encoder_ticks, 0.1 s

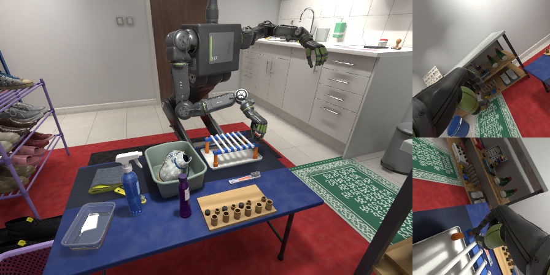R joints 8 6 -53 107 -25 -79 33, 394 -1 134, 17 -20 -97, 95 29 10, 7, tips 14 30 125, 16 59 126, 7 44 68, -10 41 60, -21 40 54. L joints 73 113 -74 121 119 -29 -27, 394 411 446, 36 -14 -92, -85 35 -39, 30, tips 15 -24 124, 21 -69 126, 4 -70 125, -13 -71 121, -27 -72 110. Torso joints 253. Base. Camera 980 -777 631, -70 54 -47, 61 79 0
2141,2120,1445,3262,1760,1154,2420,7,14,30,125,16,59,126,7,44,68,-10,41,60,-21,40,54,2874,3330,1205,3425,3399,1721,1736,30,15,-24,124,21,-69,126,4,-70,125,-13,-71,121,-27,-72,110,253,0,0,2048

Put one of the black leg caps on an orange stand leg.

2141,2122,1446,3260,1761,1157,2420,0,14,36,123,16,54,124,7,44,68,-10,41,60,-21,40,55,2874,3330,1205,3425,3399,1721,1736,31,15,-24,124,21,-70,126,4,-70,126,-13,-71,121,-27,-72,110,253,0,0,2048
